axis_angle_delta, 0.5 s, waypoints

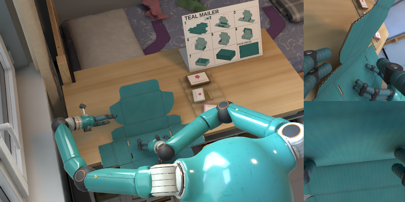R 432 181 821, 75 4 -66, 0 100 6, 104, tips 0 -61 146, 12 60 146, -12 59 147. L 536 348 923, 20 -90 -38, -49 -43 76, 60, tips 0 39 146, 12 -38 147, -12 -38 147. Base. Camera -610 433 2374, 63 -15 -76, -28 -96 -3

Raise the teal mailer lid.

right position: 0.1 -0.5 0.7; rotation: -0.07 1.00 0.06 11.7; gripper: 10.1; thumb: 0.0 0.2 0.1; index: 0.0 -0.1 0.1; middle: 0.0 0.0 0.0
left position: -6.4 3.2 -2.2; rotation: 0.66 -0.63 0.42 19.4; gripper: 4.2; thumb: 0.0 -0.9 0.0; index: 0.0 1.0 0.0; middle: 0.0 1.0 0.0
base: 0.0 0.0 0.0
